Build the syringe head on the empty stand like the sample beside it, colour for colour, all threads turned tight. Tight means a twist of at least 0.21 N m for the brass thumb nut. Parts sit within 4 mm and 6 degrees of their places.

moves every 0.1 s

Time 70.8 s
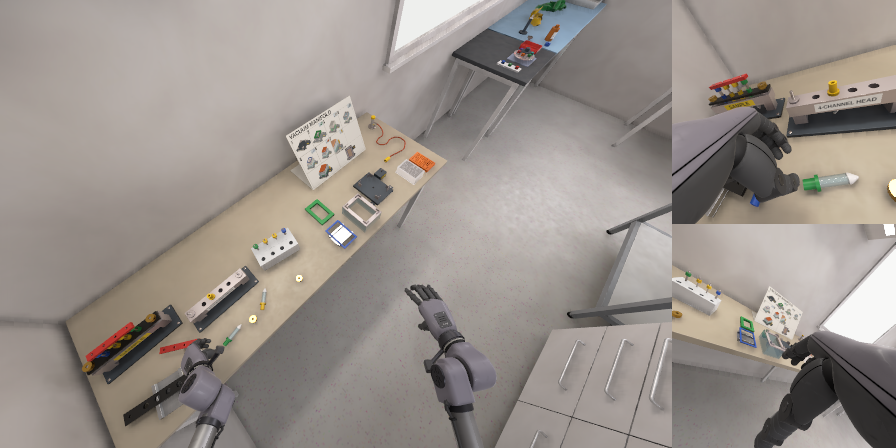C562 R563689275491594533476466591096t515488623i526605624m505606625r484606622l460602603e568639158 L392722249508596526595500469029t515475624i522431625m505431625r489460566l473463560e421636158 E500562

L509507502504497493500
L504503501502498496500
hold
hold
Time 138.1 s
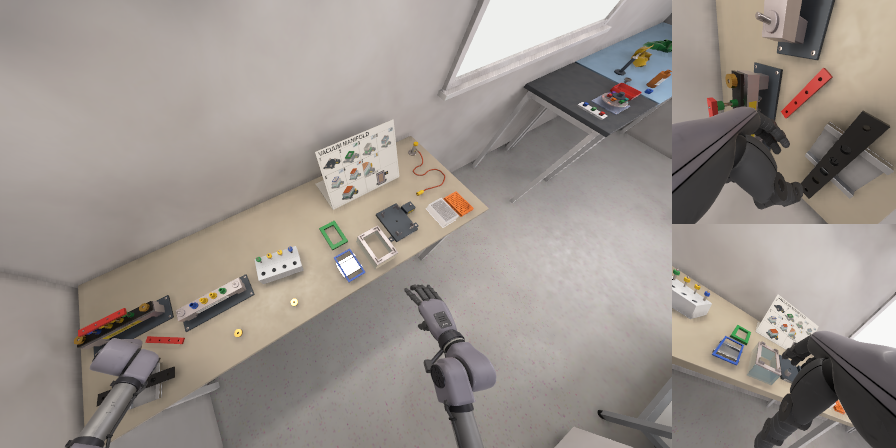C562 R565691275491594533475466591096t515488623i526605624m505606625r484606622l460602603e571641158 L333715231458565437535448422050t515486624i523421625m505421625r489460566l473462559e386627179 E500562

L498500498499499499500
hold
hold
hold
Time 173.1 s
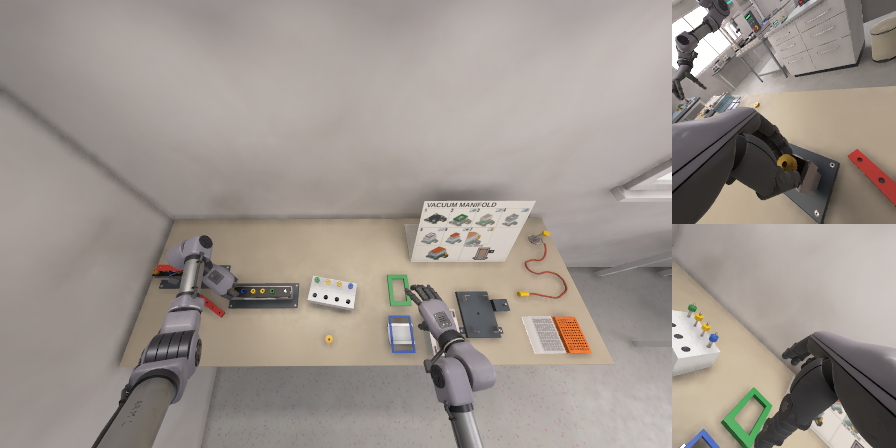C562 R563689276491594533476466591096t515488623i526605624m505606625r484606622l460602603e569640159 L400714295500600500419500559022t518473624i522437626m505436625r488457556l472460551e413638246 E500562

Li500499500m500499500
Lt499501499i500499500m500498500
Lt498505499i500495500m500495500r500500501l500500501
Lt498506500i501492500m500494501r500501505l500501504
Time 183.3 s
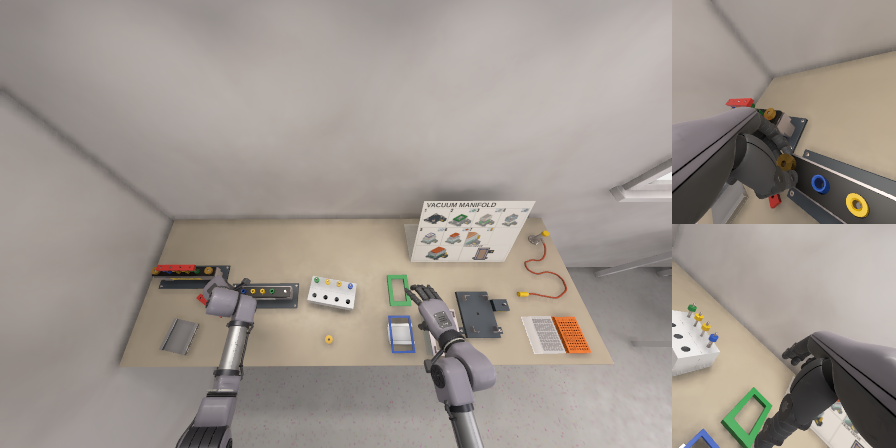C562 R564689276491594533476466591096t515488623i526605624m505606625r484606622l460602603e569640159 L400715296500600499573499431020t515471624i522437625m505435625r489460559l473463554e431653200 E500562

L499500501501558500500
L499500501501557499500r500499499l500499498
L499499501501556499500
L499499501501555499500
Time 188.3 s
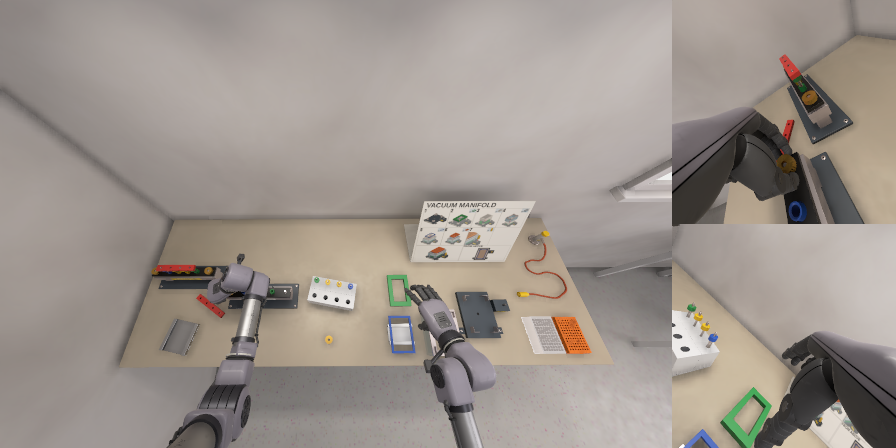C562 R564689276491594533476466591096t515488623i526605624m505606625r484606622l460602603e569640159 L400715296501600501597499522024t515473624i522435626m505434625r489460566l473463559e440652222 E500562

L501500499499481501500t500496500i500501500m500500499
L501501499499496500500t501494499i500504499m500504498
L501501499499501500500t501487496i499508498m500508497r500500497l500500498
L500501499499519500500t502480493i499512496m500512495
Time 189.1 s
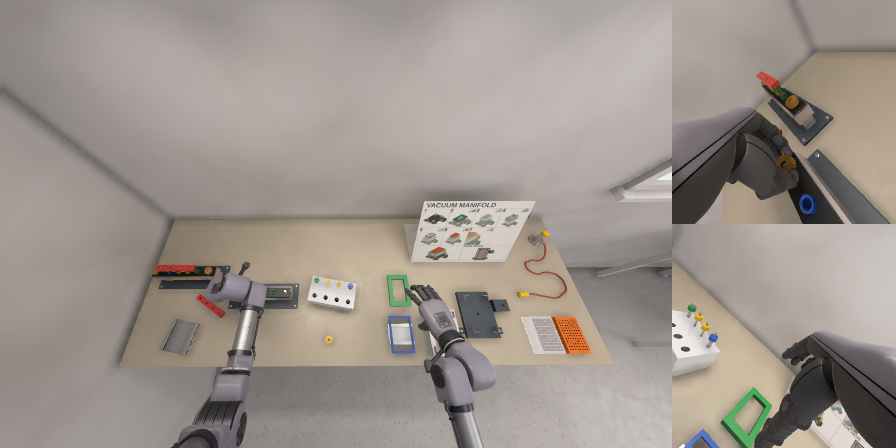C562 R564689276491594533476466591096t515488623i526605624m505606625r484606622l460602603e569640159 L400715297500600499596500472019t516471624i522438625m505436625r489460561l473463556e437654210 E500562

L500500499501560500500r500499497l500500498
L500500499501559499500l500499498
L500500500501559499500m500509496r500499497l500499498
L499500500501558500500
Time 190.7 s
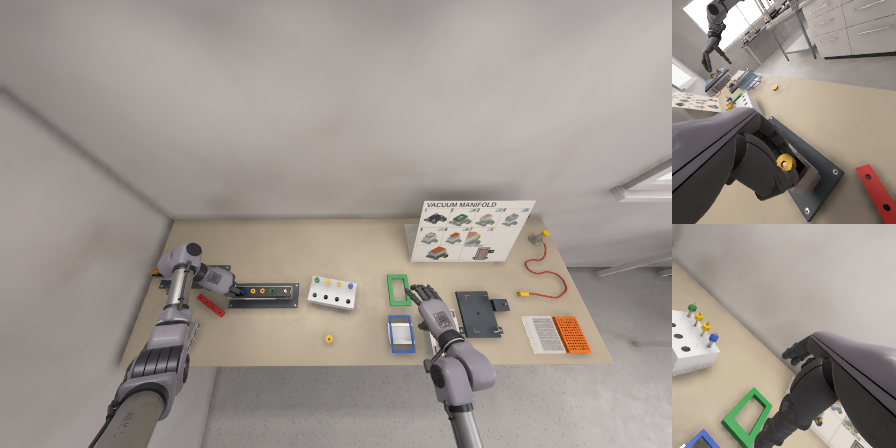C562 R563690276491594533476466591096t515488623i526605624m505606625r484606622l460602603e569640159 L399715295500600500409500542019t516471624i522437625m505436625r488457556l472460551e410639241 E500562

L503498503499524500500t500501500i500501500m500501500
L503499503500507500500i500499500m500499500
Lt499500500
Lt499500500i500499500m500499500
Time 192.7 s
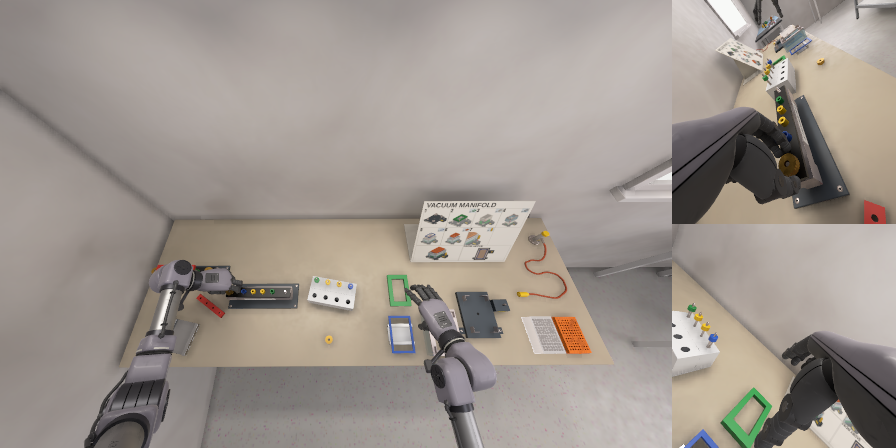C562 R563689276491594533476466591096t515488623i526605624m505606625r484606622l460602603e569640159 L400715296499600499405499469035t515478624i523428625m505428625r489460566l473463559e401641223 E500562

L501500500501441499500
L501500500502441499500
L501500500502443500500
L501499500501444500500
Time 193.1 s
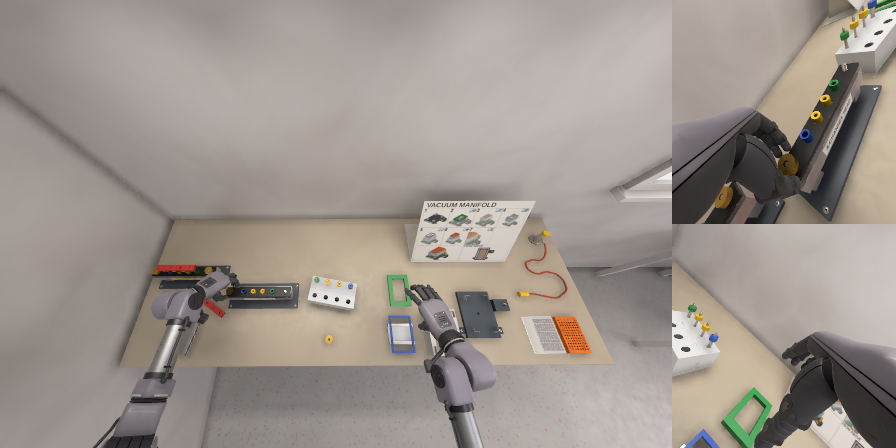C562 R563689276491594533476466591096t515488623i526605624m505606625r484606622l460602603e569640159 L400715296500600499458499409035t515478624i523428625m505428625r489460566l473463559e401643201 E500562

L501499501501443500500
L500499501501443501500
L501500501501443501500
L501500501501442501500
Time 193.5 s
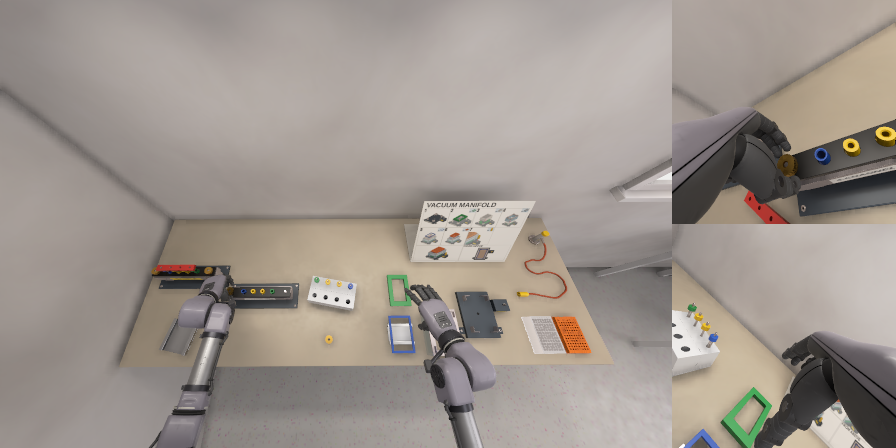C562 R564689276491594533476466591096t515488623i526605624m505606625r484606622l460602603e569640159 L400715296501600499537499407035t515478624i523428625m505428625r489460566l473463559e418650195 E500562

L500500501501442502500
L500500501500442502500
L500500501500440501500t500497500i500503500m500503500
L500499501500442501500t500495500i500505500m500505500
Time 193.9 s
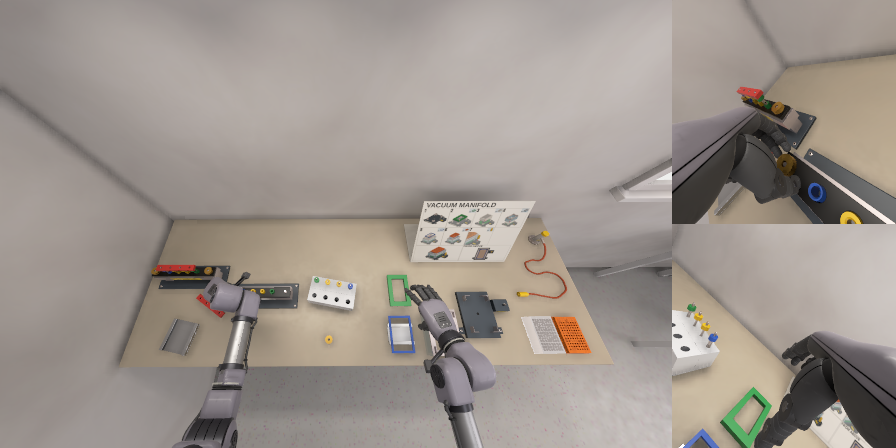C562 R564689276492594533476466591096t515488623i526605624m505606625r484606622l460602603e569640159 L400715296501600500594499465032t515477624i523429625m505430625r489460566l473463559e435654205 E500562

L499499500499441501500i500505500
L500499500499442501500t500496500i500505500m500505500
L500499501499452501500t500496500i500505500m500505500
L500499500499474501500t500496500i500505500m500500501
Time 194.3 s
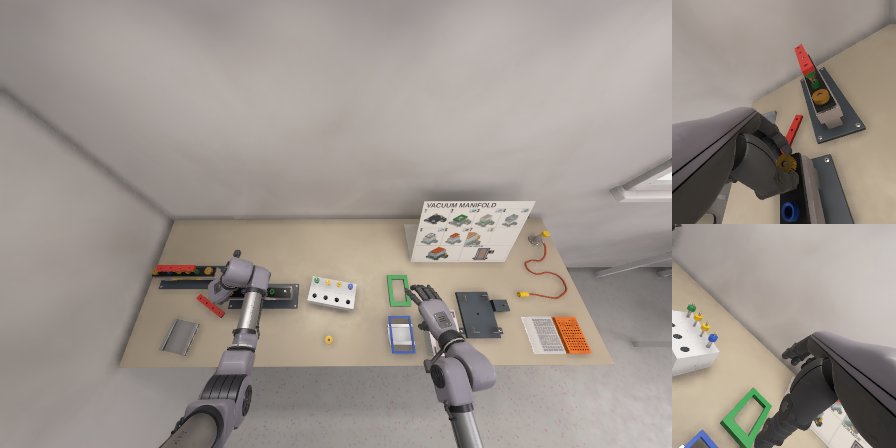C562 R563689276491594533476466591096t515488623i526605624m505606625r484606622l460602603e569640159 L400715296500600501594499535023t515472625i522435626m505434626r489460566l473463559e440652224 E500562

Lt499500500i500501500m500501500
Lt500493498i500503499m500505498r500500499l500500499
L500500499499510500500t501486495i499507497m500509496r500500497l500500498
L501501500500532500500t502479493i499511496m500512495l500500497
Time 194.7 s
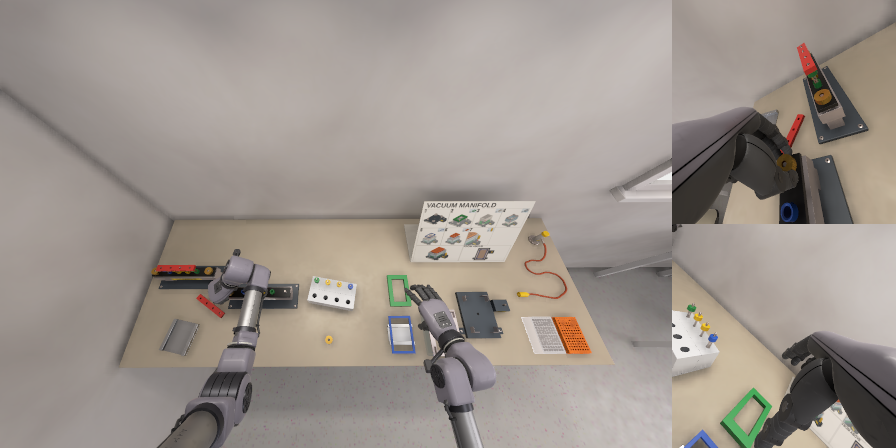C562 R564689276491594533476466591096t515488623i526605624m505606625r484606622l460602603e569640159 L400715296500600500596500528020t516471624i522436625m505435625r489460564l473463558e440652226 E500562

L501501499500550500500r500500497
L500500499500558500500r500500497l500500498
L500500499500560500500l500500498
L500499499501559500500i499509498r500500497l500500498
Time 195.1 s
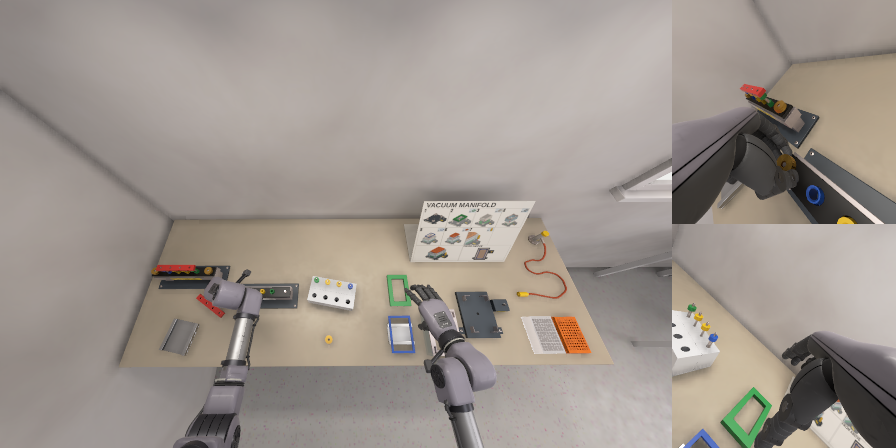C562 R564689276491594533476466591096t515488623i526605624m505606625r484606622l460602603e569640159 L400715296501600499587499450019t516471624i522437625m505436625r489460560l473463555e436654207 E500562

L500499500501559500500
L500499500501559500500r500499497l500499498
L499499500501558500500
L499499500501557500500
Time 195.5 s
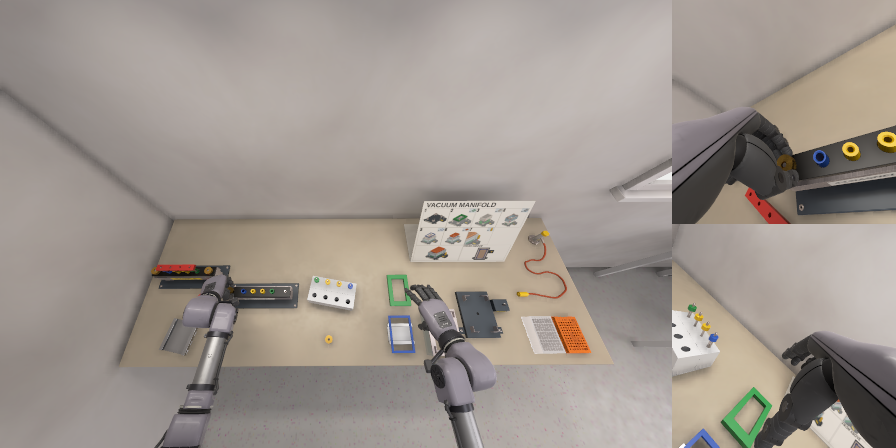C562 R564689276491594533476466591096t515488623i526605624m505606625r484606622l460602603e569640159 L400715296500600499523499403019t516471624i522438625m505436625r488459557l473462553e421650195 E500562

L499499501501557499500t500480493r500499499l500499498
L499499501501557499500
L499499501501558499500
L499499501500557499500i499508497r500499499l500499499
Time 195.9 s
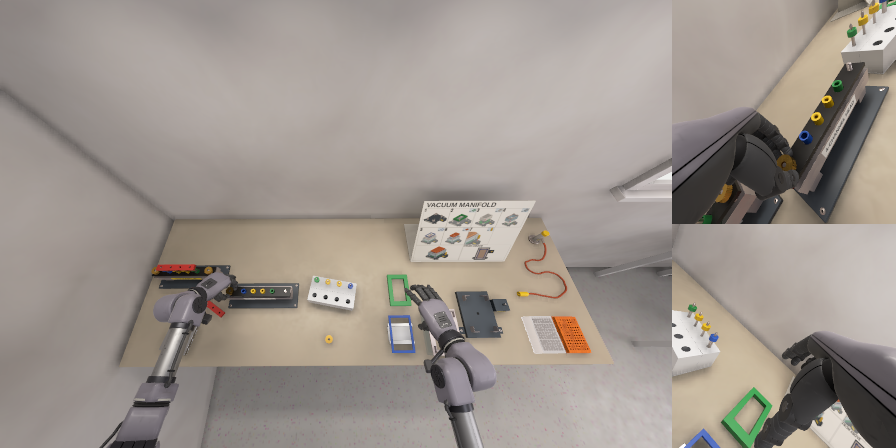C562 R564689276491594533476466591096t515488623i526605624m505606625r484606622l460602603e569640159 L400715295499600499446499416019t516471624i522438625m505436625r488458557l472461551e402643199 E500562

L499499502500559499500
L499499502501560499500
L499499503501559499500
L500499503500559499500
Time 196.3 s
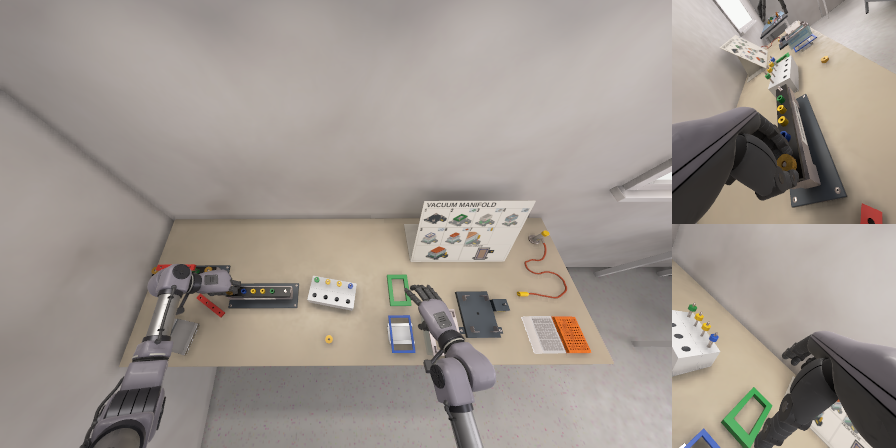C562 R563689276491594533476466591096t515488623i526605624m505606625r484606622l460602603e569640159 L400715295499600500401499484019t517471624i522438625m505436625r488457556l472460551e400641220 E500562

L500499503499558499500
L501499503499559500500t498480494m500509497
L502498503499552500500t499487496i500506498m500506498
L503498503499532499500t500497499i500502499m500502499
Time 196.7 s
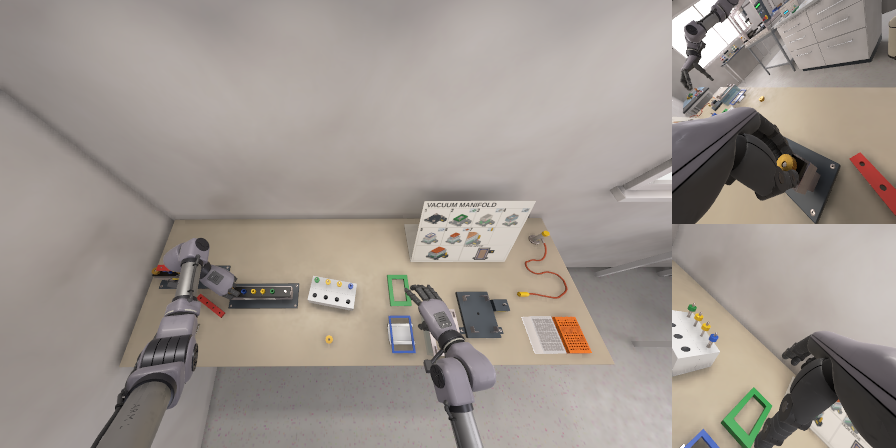C562 R563689276491594533476466591096t515488623i526605624m505606625r484606622l460602603e569640159 L399715295500600500417500556020t516471624i522437625m505436625r488457556l472460551e412638244 E500562

L503499503500512499500t501500500i500499500m500500499
L502499502500503500500t499500500m500499500
L502499502t499500500i500499500m500499500
Lt499500500i500499500m500499500
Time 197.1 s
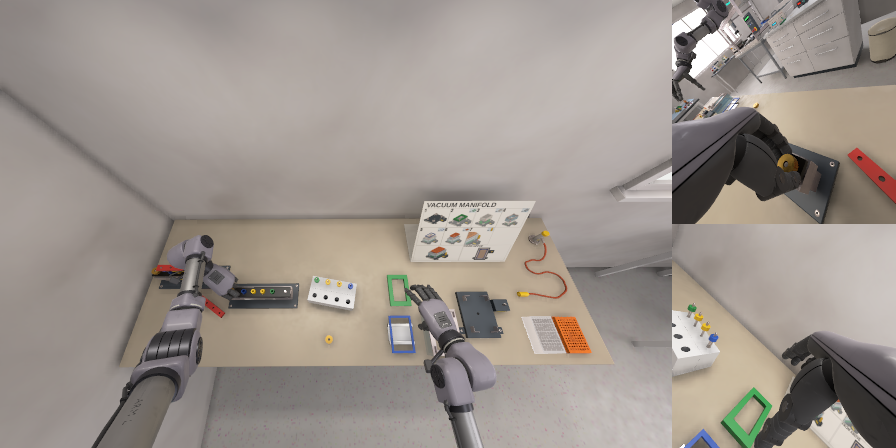C562 R563689276491594533476466591096t515488623i526605624m505606625r484606622l460602603e569640159 L400715295500600500420500560024t518474624i522435625m505435625r488457556l472460551e414637247 E500562

Lt499503499i500497500m500496500
Lt498505499i501493500m500494500r500501504l500501503
Lt498505500r500501505l501502505
Lt498502500r500501505l501502506
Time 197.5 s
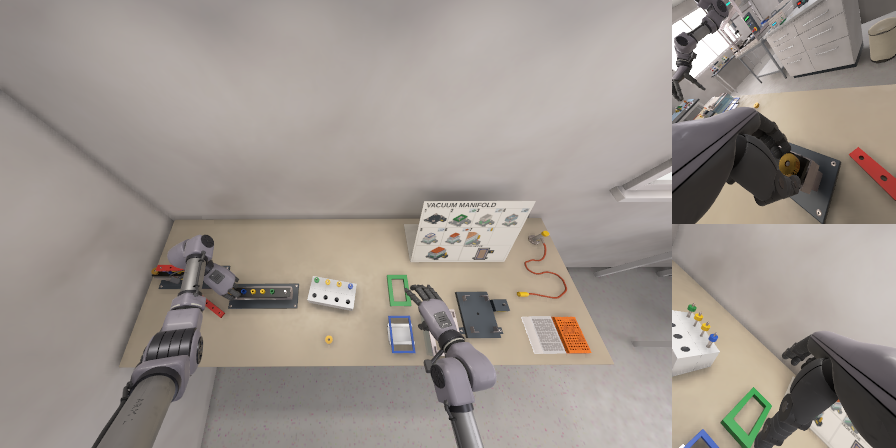C562 R564689276491594533476466591096t515488623i526605624m505606625r484606622l460602603e569640159 L400715296500600500420500560035t516479624i523428625m505429625r488458560l473462554e414637247 E500562

Lt499500501i500499500r500501505l500501505
Lr500501505l500500504
Lr500501504
hold
hold
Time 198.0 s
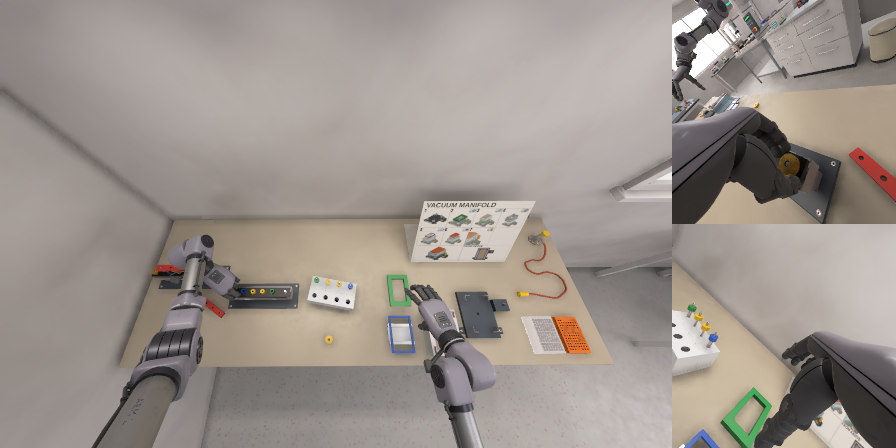C562 R564689276491594533476466591096t515488623i526605624m505606625r484606622l460602603e569640159 L400715296500600500420500560035t515478625i523428625m505429625r489460566l473462559e414637247 E500562

L500500500500477500500
L500500500500454500500
L499500498500443500500
L501500500501443500500
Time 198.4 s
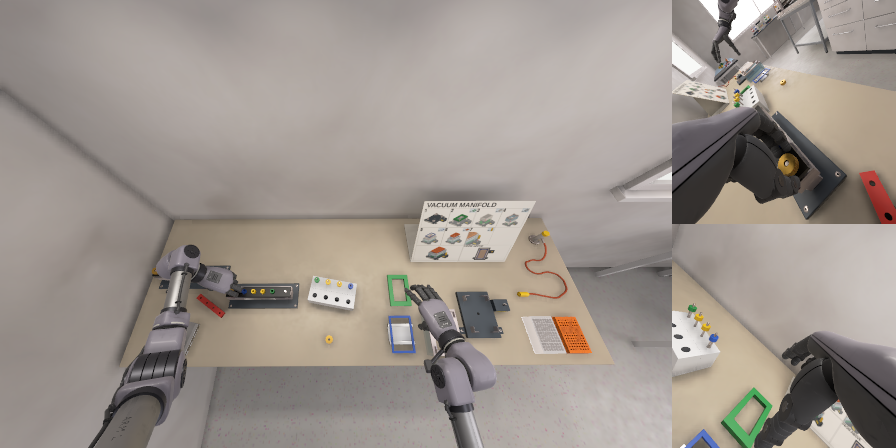C562 R563690276491594533476466591096t515488623i526605624m505606625r484606622l460602603e569640159 L400715296499600500401499513035t515478625i523428625m505429625r489460566l473462559e405640233 E500562

L502500501501443499500
L501500500501442499500
L500500500501442499500
L501499500501443499500
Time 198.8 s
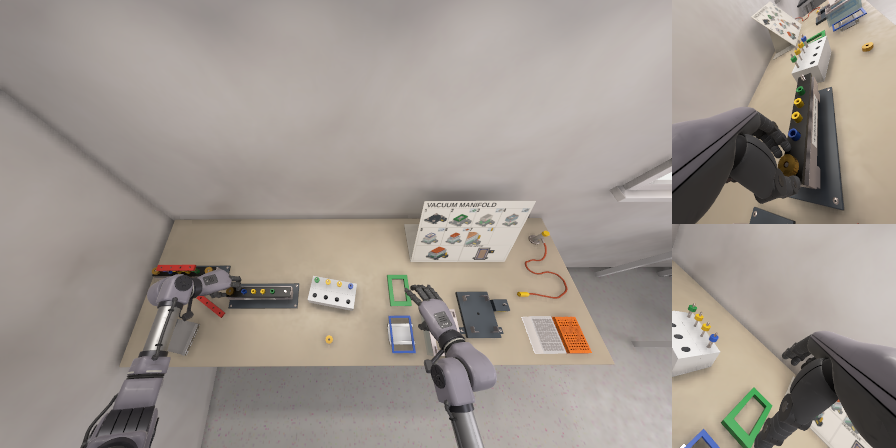C562 R564689276491594533476466591096t515488623i526605624m505606625r484606622l460602603e569640159 L400715296499600499422498437035t515478625i523428625m505429625r489460566l473462559e399641209 E500562

L501499501502442500500
L501500501502445500500
L501500501502445500500
L500499501501446501500
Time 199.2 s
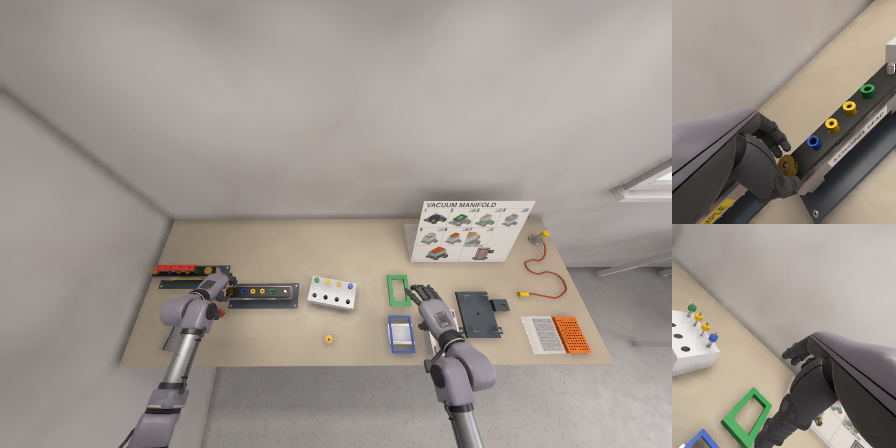C562 R563689276491594533476466591096t515488623i526605624m505606625r484606622l460602603e569640159 L400715296501600499491499400035t515478625i523428625m505429625r489460566l473462559e410646195 E500562

L501499501501444501500
L500500501500443501500t500498500
L500500501500442501500t500495500i500504500m500504500
L500500502500442502500t500495500
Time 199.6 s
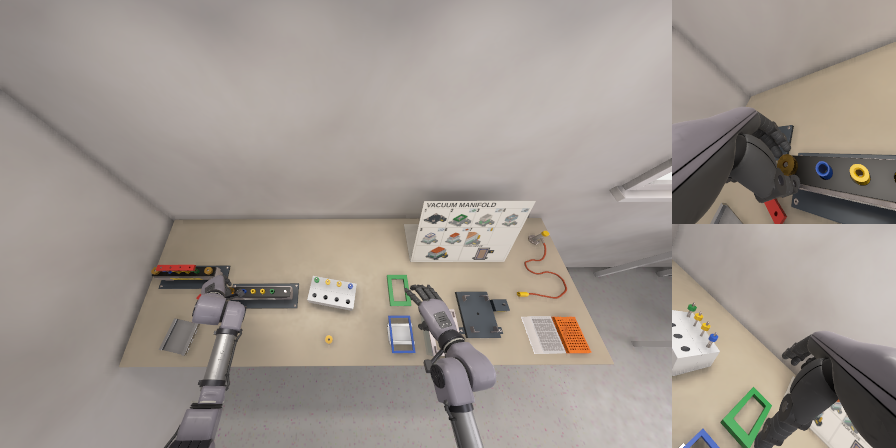C562 R564689276491594533476466591096t515488623i526605624m505606625r484606622l460602603e569640159 L400715296502600499565499424032t515476625i523429625m505429625r489460566l473462559e428652198 E500562

L500500501500441502500t500495500i500504500m500504500
L500499501500444501500t500498500i500504500m500504500
L499498501500461501500t500501500i500504500m500504500
L500499501499483501500i500504500m500505500
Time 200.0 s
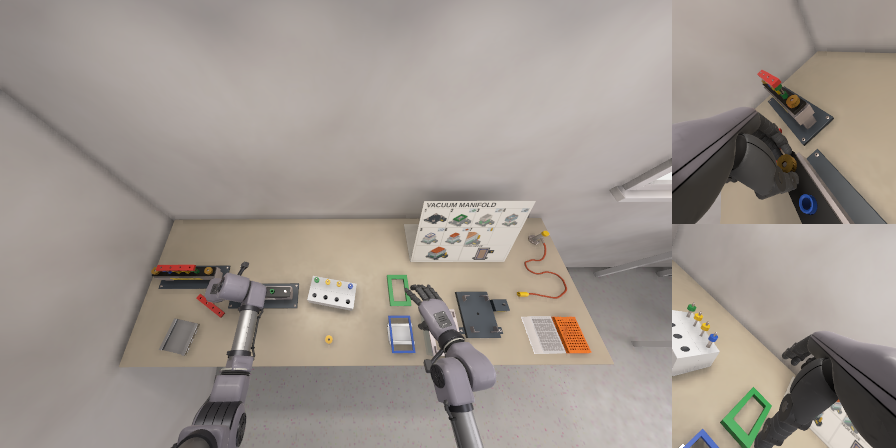C562 R564689276491594533476466591096t515488623i526605624m505606625r484606622l460602603e569640159 L400715297501600501599499487025t515474625i522434625m505434625r489460566l473462559e438654213 E500562

L500500499499496501500i500504500m500499500
L500501499499501501500i500504500
L501501500500519500500t500495499i500501500m500503499
L501501500500540500500t501486496i500505498m500508497r500500498l500500498
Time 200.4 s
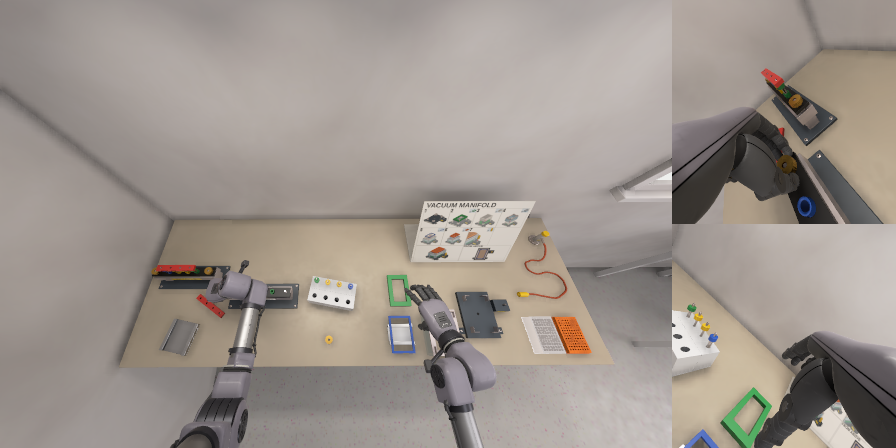C562 R564689277491594533476466591096t515488623i526605624m505606625r484606622l460602603e569640159 L400715297500600500598500482024t515474625i522437626m505434625r489460566l473462559e438654212 E500562

L500500498500554500500t502481495i499507498m500511497r500500497
L500500499500558500500t501480494i499509497m500511496l500500497
L500499499500559500500t501479493i499510496m500511496r500500497
L500499499501558499500t500476492i499511496m500512495r500500497l500500498
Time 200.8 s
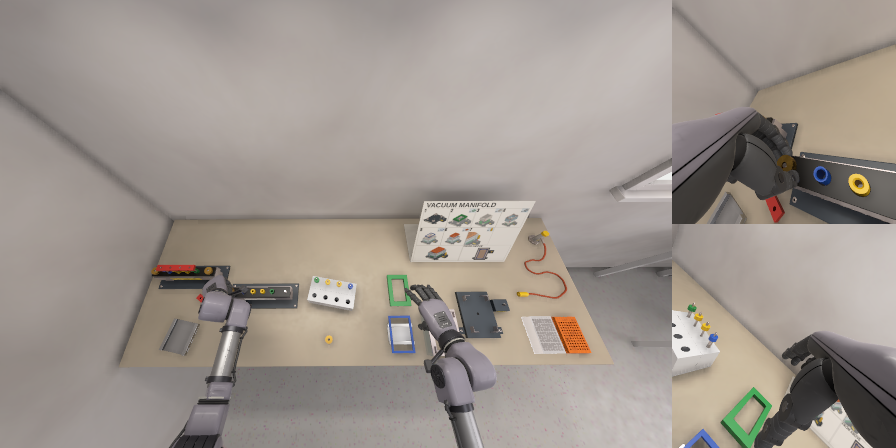C562 R564689276491594533476466591096t515488623i526605624m505606625r484606622l460602603e569640159 L400715296500600499557499418020t516471624i522438625m505436625r489460562l473462556e427652197 E500562

L499499500501557499500t501473490i499512495m500513494l500500498
L499499500501555500500i499512496r500500497l500500498
L499499500501556500500t500473490m500513495l500499498
L499499501500555499500r500499497l500499498
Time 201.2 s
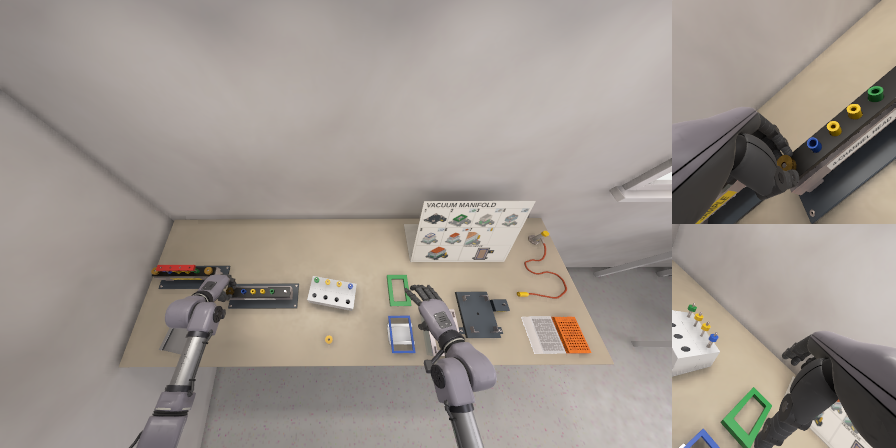C562 R564689276491594533476466591096t515488623i526605624m505606625r484606622l460602603e569640159 L401715296499600499481499402019t516471624i522438624m505436625r489460559l473462554e408646196 E500562

L498499501500556499500
L498499502500558499500l500499498
L498499502501557499500r500499499
L499498503500558499500
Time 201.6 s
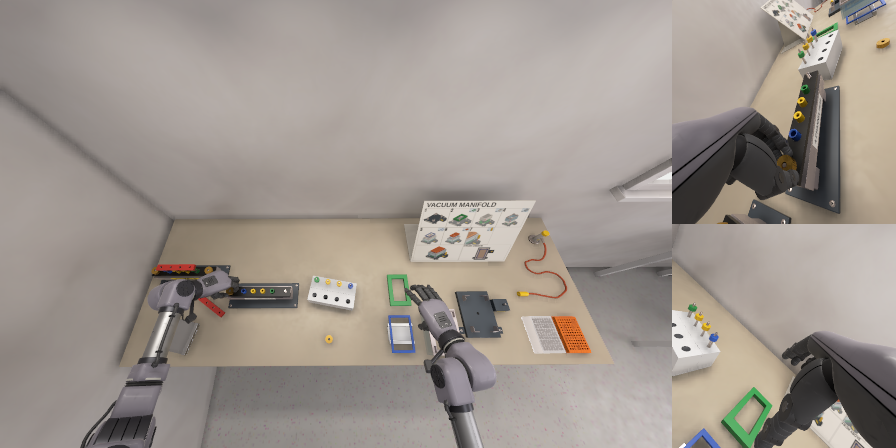C562 R563690276491594533476466591096t515488623i526605624m505606625r484606622l460602603e569640159 L400715295499600500416499446019t517471624i522438625m505437625r488458557l472461552e398641211 E500562

L499499503500558499500
L499499503500559499500
L500498503500558499500
L501499504500557500500t499475491i499511496r500499499l500499499
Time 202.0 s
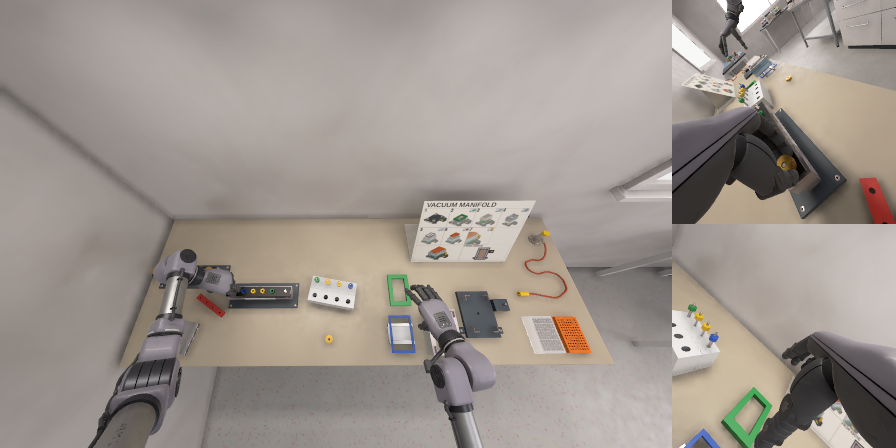C562 R563690276491594533476466591096t515488623i526605624m505606625r484606622l460602603e569640159 L400715295500600501403500525019t517471624i522438625m505436625r488458556l472460551e407640236 E500562

L502498504499544500500t499488497i500505499m500506498
L502498504499523500500t500501500i500501500m500501500r500501500l500501500
Li500499500m500499500r500501501l500501501
Lt498500500
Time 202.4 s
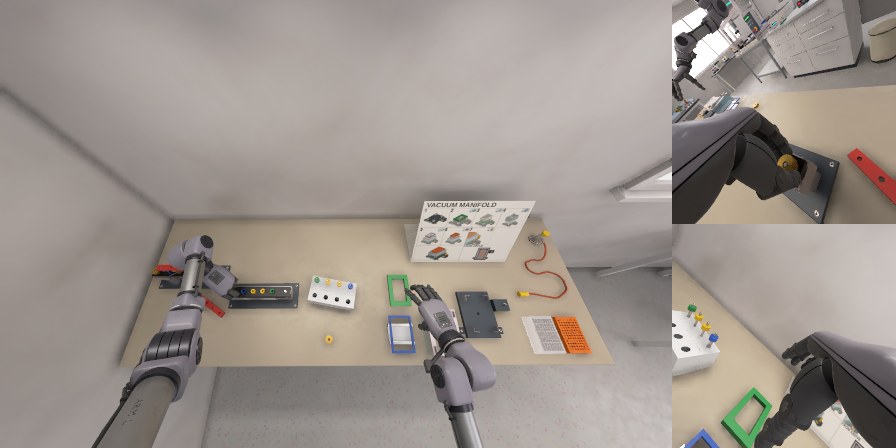C562 R563689276491594533476466591096t515488623i526605624m505606625r484606622l460602603e569640159 L400715295500600500420500560022t518473624i522436625m505436626r488458556l472461551e414637247 E500562

Lt499500500m500499500
Lt499500500i500499500m500498500
Lt499504500i500495500m500495500r500500501l500500501
Lt498506500i501493500m500494500r500501505l500501504
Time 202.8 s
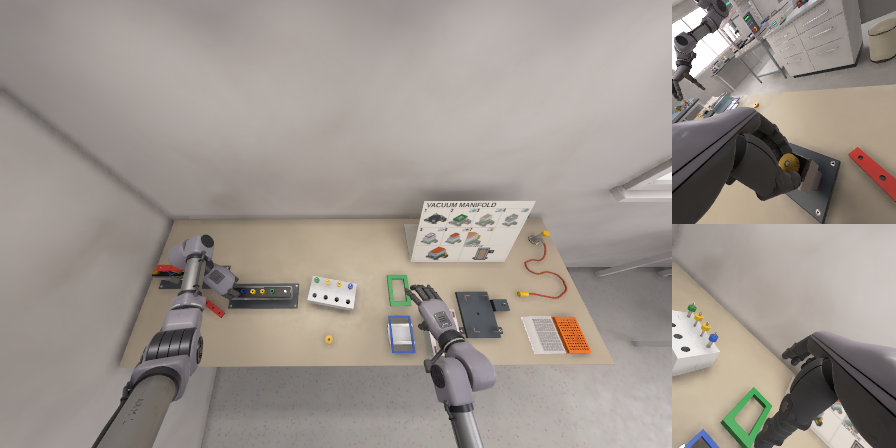C562 R563689276491594533476466591096t515488623i526605624m505606625r484606622l460602603e569640159 L400715296500600500420500560027t517475625i522434625m505433625r488458557l472461552e414637247 E500562

Lr500501505l500501505
Lt499502500r500501506l500501505
Lm500499500r500501505l500501504
Lt499499500
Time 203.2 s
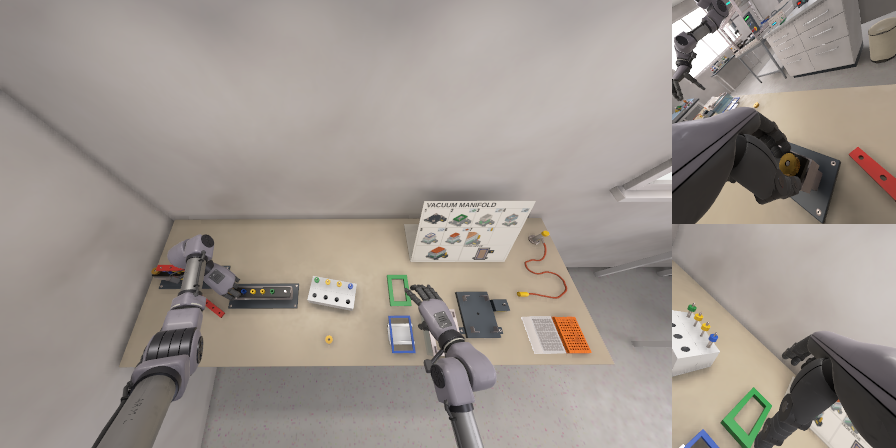C562 R564689276491594533476466591096t515488623i526605624m505606625r484606622l460602603e569640159 L400715296500600500420500560036t516479625i523428625m505429625r489460564l473462558e414637247 E500562

hold
Lr500500501l500500501
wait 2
L500500500500478500500
L501500500500455500500
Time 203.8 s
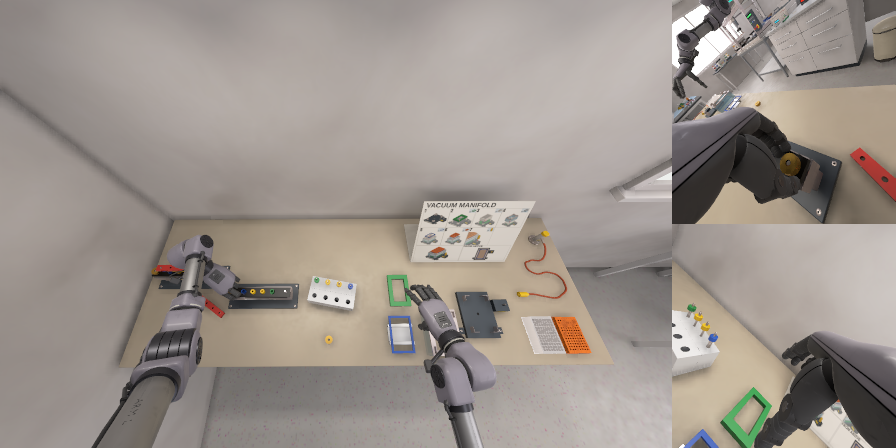C562 R564689277491594533476466591096t515488623i526605624m505606625r484606622l460602603e569640159 L400715296500600500414500551036t515478625i523428625m505428625r489460566l473462559e412638245 E500562

L499500498500444500500
L501500499501443499500
L501500501501444499500
L501499500501444499500
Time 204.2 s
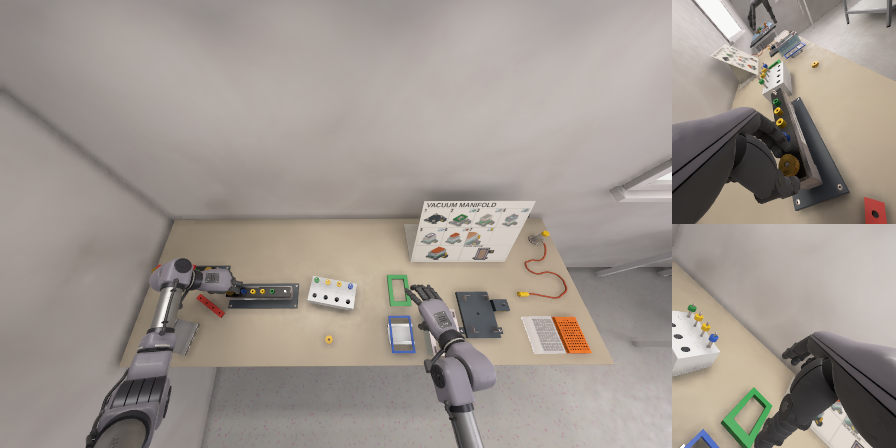C562 R563689276491594533476466591096t515488623i526605624m505606625r484606622l460602603e569640159 L400715296499600499403499475036t515478625i523428625m505428625r489460566l473462559e401641222 E500562

L501499500501443499500
L501500500501443500500
L501500501501444500500
L501499502502448500500
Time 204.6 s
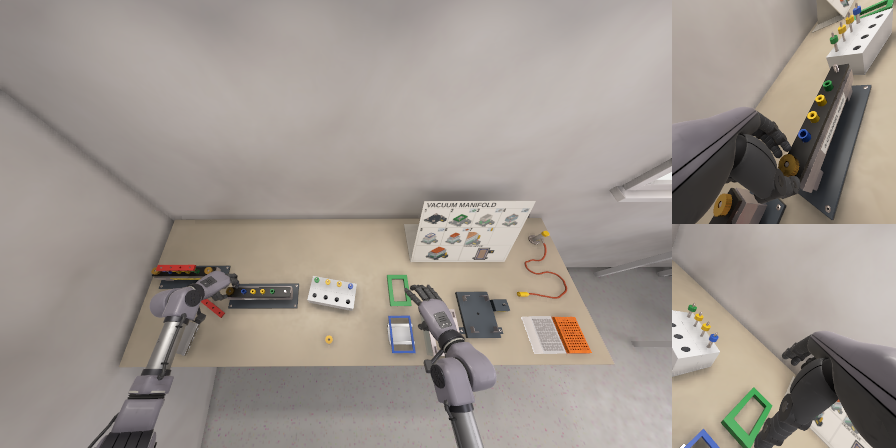C562 R563689276491594533476466591096t515488623i526605624m505606625r484606622l460602603e569640159 L400715296500600498452498413036t515478625i523428625m505428625r489460566l473462559e401643201 E500562

L501499501502467500500
L501499501502487500500
hold
Lt500497500i500502500m500502500
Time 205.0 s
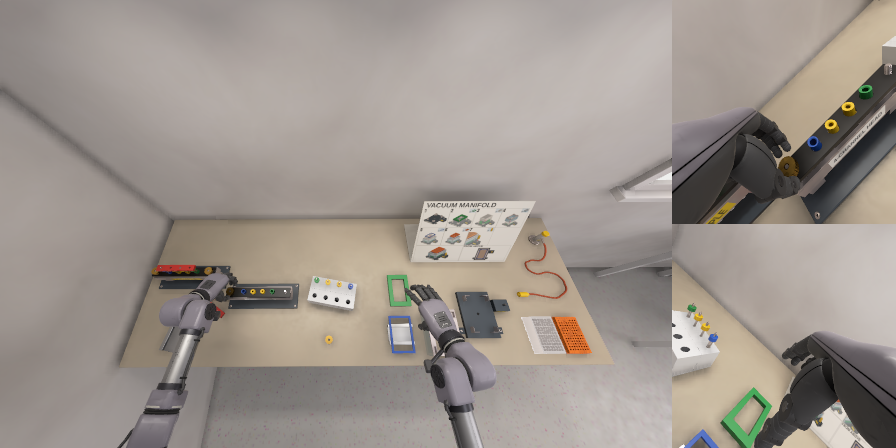C562 R563689276491594533476466591096t515488623i526605624m505606625r484606622l460602603e569640159 L400715296500600500479500402036t515478625i523428625m505428625r489460566l473462559e407645196 E500562

Lt500494500i500505500m500505500
Lm500505500
Lt500499500i500505500m500505500
Lt500501500i500505500m500506500
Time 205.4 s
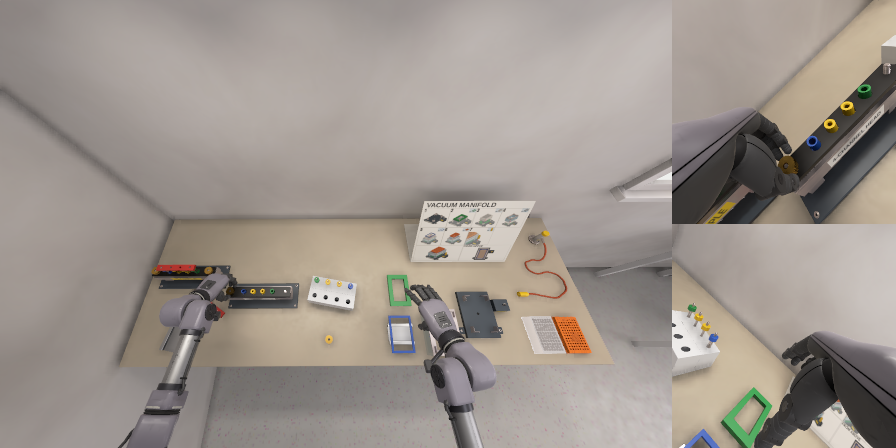C562 R564689276491594533476466591096t515488623i526605624m505606625r484606622l460602603e569640159 L400715296500600500479500402027t515475625i522433625m505434626r489460566l473462559e407645196 E500562

Li500505500m500505500
Li499505500m500506500
Li499505500m500506500
Li499506500m500501500
